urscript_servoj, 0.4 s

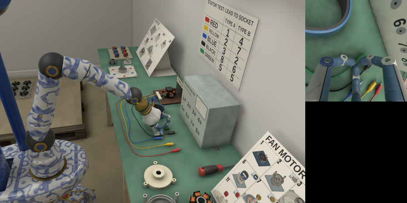R joints -5 12 -7 113 6 20 54, 594 -4 787, 57 0 -82, 42 -86 29, 10, tips 0 -11 132, 13 9 132, -10 6 133. Torso joints 266. Base. Camera 282 -843 1539, 24 80 -56, 96 -26 4
servoj([-0.0953, 0.2075, -0.1205, 1.9728, 0.1012, 0.3576, 0.9341])
rq_move(238)
set_thumb([0.000, -0.011, 0.132])
set_index([0.013, 0.009, 0.132])
set_middle([-0.010, 0.006, 0.133])
set_torso([0.266])
set_base([0.000, 0.000, 0.0000])

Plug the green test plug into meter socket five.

servoj([-0.0937, 0.2077, -0.1199, 1.9727, 0.1028, 0.3585, 0.9327])
rq_move(255)
set_thumb([0.000, -0.008, 0.130])
set_index([0.010, 0.006, 0.130])
set_middle([-0.005, 0.003, 0.130])
